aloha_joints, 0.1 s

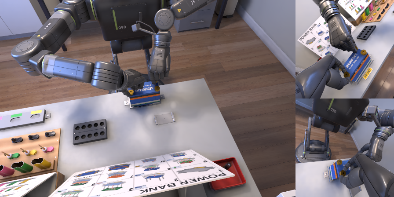R joints 102 27 -83 84 127 -91 -78, 455 -53 105, 0 0 -100, -74 67 0, 6, tips 16 32 124, 15 62 125, 7 45 62, -10 43 56, -22 42 51. L joints 140 32 -119 132 71 -55 86, 414 52 104, 0 0 -100, -93 38 0, 6, tips 15 -32 125, 15 -62 125, 7 -45 63, -10 -43 56, -22 -42 51. Torso joints 174. Base. Camera 899 -53 669, -57 8 -82, 19 98 -3
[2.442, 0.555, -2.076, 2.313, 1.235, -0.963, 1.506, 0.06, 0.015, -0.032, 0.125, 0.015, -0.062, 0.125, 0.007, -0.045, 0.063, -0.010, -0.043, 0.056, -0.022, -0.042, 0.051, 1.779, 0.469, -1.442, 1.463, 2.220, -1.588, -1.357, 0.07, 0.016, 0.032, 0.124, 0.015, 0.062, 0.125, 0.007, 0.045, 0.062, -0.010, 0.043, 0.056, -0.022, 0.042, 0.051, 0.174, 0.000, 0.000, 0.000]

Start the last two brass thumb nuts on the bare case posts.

[2.425, 0.634, -2.099, 2.284, 1.300, -0.789, 1.148, 0.00, 0.018, -0.052, 0.118, 0.018, -0.044, 0.119, 0.006, -0.045, 0.063, -0.010, -0.043, 0.056, -0.021, -0.042, 0.051, 1.780, 0.556, -1.445, 1.575, 2.177, -1.421, -1.122, 0.00, 0.018, 0.050, 0.118, 0.018, 0.045, 0.119, 0.007, 0.045, 0.063, -0.010, 0.043, 0.056, -0.022, 0.042, 0.050, 0.174, 0.000, 0.000, 0.000]
